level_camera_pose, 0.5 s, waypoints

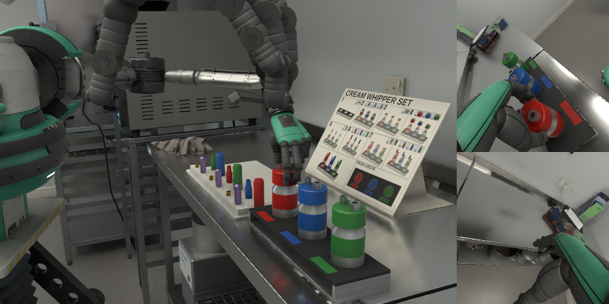R -29 28 287, -1 100 0, 99 1 -13, 96, tips 15 -12 123, 21 106 124, 4 106 125, -13 107 122, -28 104 102. L 117 295 934, 1 100 0, -24 0 97, 50, tips 16 -14 124, 24 -78 125, 6 -79 125, -9 -41 57, -21 -40 52. Base. Camera 426, -1 25 97, 100 3 0
R493507322499600500599501487096t500500500i500500500m500500500r500500500l500500500 L529574483501600500476500597050t500500500i500500500m500500500r500500500l500500500 B500500500

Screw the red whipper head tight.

L530574483500600499550501587035t500470494i499515497m501514497r499498499l500499499
